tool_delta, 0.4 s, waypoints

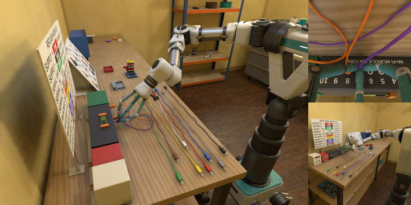R -153 512 690, -64 73 -24, -4 -34 -94, 4, tips 0 -9 198, 8 8 199, -3 2 196. Base. Camera 567, 0 53 85, 100 0 0

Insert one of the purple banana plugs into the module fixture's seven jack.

R506496494500500500496t500508498i492490496m502499500 B500500500
